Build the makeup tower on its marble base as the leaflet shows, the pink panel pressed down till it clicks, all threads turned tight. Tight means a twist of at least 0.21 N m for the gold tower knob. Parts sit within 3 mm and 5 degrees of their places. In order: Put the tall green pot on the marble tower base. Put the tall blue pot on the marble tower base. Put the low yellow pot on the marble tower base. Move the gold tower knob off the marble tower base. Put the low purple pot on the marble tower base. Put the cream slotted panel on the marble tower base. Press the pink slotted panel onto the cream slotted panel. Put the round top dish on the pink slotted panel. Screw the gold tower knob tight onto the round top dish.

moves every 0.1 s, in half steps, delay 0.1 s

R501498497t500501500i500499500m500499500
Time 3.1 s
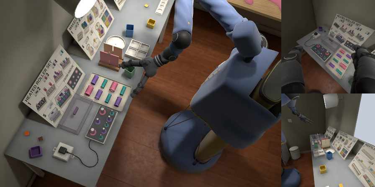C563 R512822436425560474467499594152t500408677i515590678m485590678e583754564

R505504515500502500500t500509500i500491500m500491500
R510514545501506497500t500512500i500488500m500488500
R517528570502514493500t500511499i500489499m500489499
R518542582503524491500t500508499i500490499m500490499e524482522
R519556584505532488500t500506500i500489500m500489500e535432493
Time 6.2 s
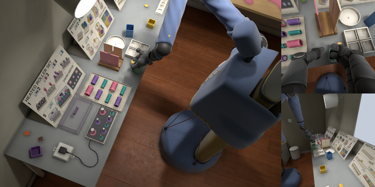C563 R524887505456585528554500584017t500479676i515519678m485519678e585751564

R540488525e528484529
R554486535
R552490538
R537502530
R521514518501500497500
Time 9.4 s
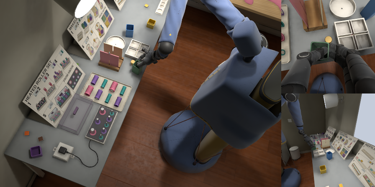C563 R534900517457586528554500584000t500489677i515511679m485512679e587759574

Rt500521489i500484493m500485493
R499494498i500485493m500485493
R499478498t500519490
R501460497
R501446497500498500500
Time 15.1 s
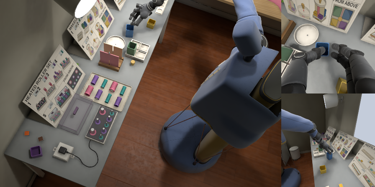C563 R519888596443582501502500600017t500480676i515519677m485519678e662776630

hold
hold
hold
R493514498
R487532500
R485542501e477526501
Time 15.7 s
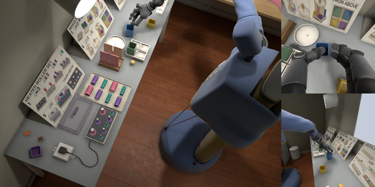C563 R519889596443582502502500600017t500480676i515519677m485519678e662777630

R485540501e479524500
R489536499e484522501
R493528498e486526502
R495512497e497514503
hold
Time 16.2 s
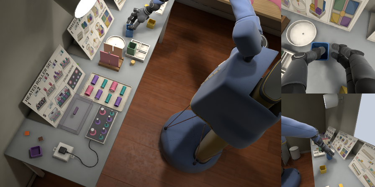C563 R515900596443582501502500600017t500480676i515519677m485519678e657783630

hold
hold
Rt500503500i500497500m500496500
Rt500504500
Rt500504500i500496500m500496500
Rt500504500i500496500m500496500
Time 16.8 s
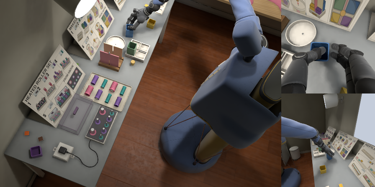C563 R515901596442582501502500600013t500482676i515518677m485517678e656783630

Rt500504500m500496500
Rt500504500i500496500m500496500
Rt500504500i500496500m500495500
Rt500504500m500495500
Rt500499500i500496500m500501500
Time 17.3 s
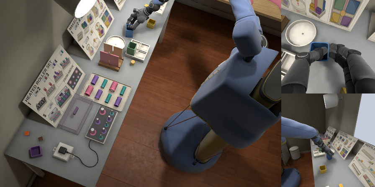C563 R515901596442582501502500600002t500488676i515512678m485511678e656783630

Rt500501500i500501501m500499500
Rt500508496i500495498m500493497
Rt500517492i500490495m500487494
R501494497t500521489i500485492m500483492
R501478497i500486493
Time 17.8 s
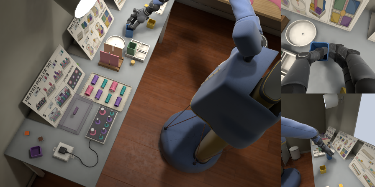C563 R515901596442582501502500600000t500489676i515510678m485510678e656783630

R502458493500502500500t500519491
R506436481500510500500
R512424467502518499500
R522426444504522499500
R527434428504524499500e472440473
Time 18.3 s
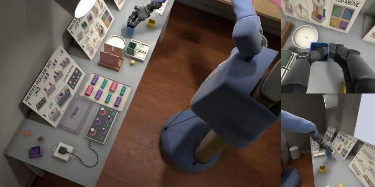C563 R517889593443582506509500600000t500490676i515510677m485510678e658776629

R534454417504526499500e456442468
R537476412501526497500e442452464
R533502420501522497500e434470465
R526522437504518499500
R515534462502512499500
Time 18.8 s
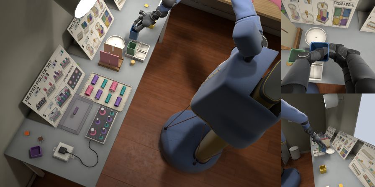C563 R525880573446582519531498595000t500490676i515510677m485510678e646762620

R507534483
R504520494
hold
hold
hold
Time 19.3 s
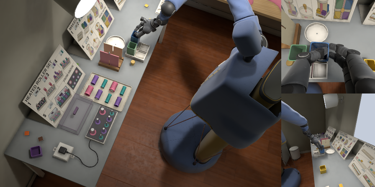C563 R528887569447582523536497593000t500490676i515510677m485510678e639764618

R500506494499496498500
R501514491497494497500
R502516493
R501514496
R499514498
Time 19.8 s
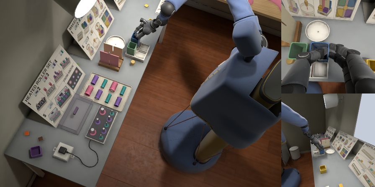C563 R528889568448583520533498594000t500490676i515510677m485510678e639767619

R501514497
R501514497
R501514497
hold
hold
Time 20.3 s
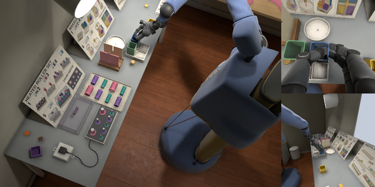C563 R528894568448583520533498594000t500490676i515510677m485510678e637770620

hold
Rt500514494i500489496m500488495
R499496498t500505498i500496499m500496499
Rt500499500i500501500m500501500e502496499
R499494498t500498500i500502500m500502500
Rt500497499i500503499m500503499
R499490496t500496499i500504499m500504499
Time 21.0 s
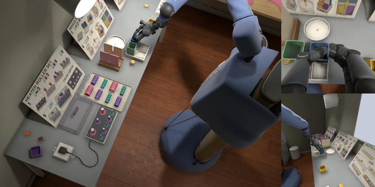C563 R528894568447583520533498594001t500488676i515512678m485512678e637769619

R501480496t500492500i500507500m500507500
R501468497i500506501
R502454499
R506444506
R521440525m500501500
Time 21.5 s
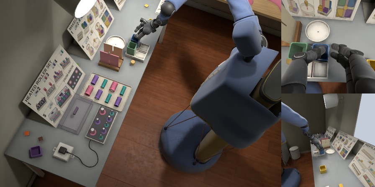C563 R528888568447583520533498594016t500480676i515519678m485519678e640765619

R538446545499500498500e580480520
R551462567499502498500e600494530
R558478580e610512535
R561494583497502499500e615526536
R561504583497504499500
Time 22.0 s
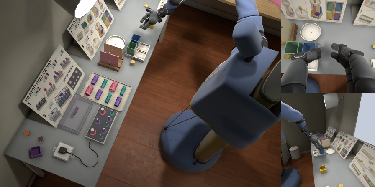C563 R538876582448583520534498594017t500479676i515519678m485519678e662761625

R561514583499504498500
R560522581e598544523
R556532581499502498500e595546520
R551538578499502498500e589568521
R544550570499504498500e574584522
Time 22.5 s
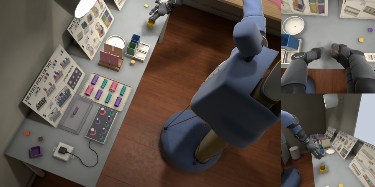C563 R554882605449584520536500593017t500479676i515519678m485519678e689771631

R536556558
R521554539500502500500
R509546520
R500526506
R500508500
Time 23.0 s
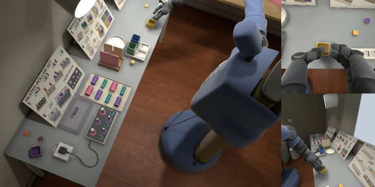C563 R562896619451585520537500593017t500479676i515519678m485520678e701786635

R499496498500500500500
hold
hold
R496516499
R490532503
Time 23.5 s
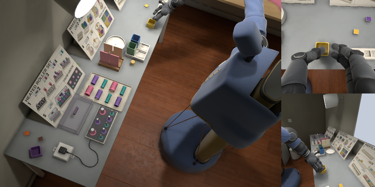C563 R562897619451585520537500593017t500479676i515519678m485520678e701787635

R489542504
R489542504e480522504
R492536502e484516503
R494526500
R497514497
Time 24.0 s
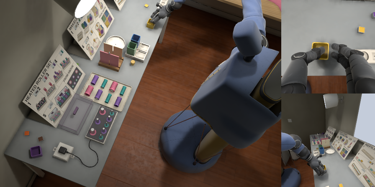C563 R559908621451585520537500593017t500479676i515519678m485520678e696791636

R499504498
hold
hold
Rt500503500i500497500m500496500
Ri500496500m500495500
Rt500504500i500496500m500495500
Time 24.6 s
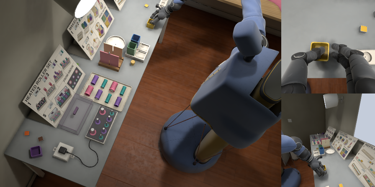C563 R559910621451585520537500593016t500480676i515519678m485519678e695793636

Rt500504500i500496500m500495500
Ri500496500m500495500
Rt500504500i500496500m500495500
Rt500504501i500496501m500495500
Ri500496501m500495500
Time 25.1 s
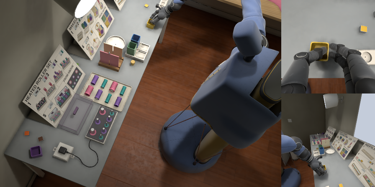C563 R559910621451585520537500593004t500486676i515513678m485511678e695793636

Rt500499500i500495500m500499500
Rt500507496i500495497m500494497
Rt500515492i500490494m500488494
Rt500521489i500487493m500484492
R501492496
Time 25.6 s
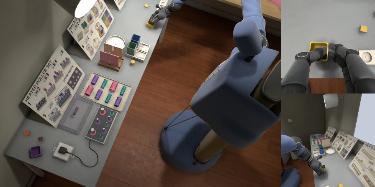C563 R559910621451585520537500593000t500488676i515509678m485508678e695793636

R499476492t500519491
R496456482
R493438460
R487428435
R485432416502498499500e459452490
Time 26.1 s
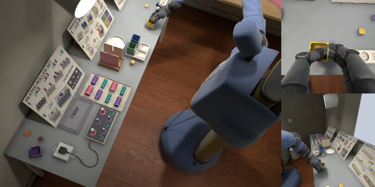C563 R558902617450585520537500593000t500489675i515509677m485508678e695789636

R484444404
R481458397501498497500
R480474393
R481486390501498497500e405466480
R481494389e395466473
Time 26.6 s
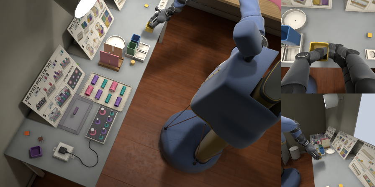C563 R553890592451585520536499593000t500489675i515509677m485508678e678777633

R476496388e389470469
R474498389e385474462
R473500391501498497500
R470502394
R465508398e381488444
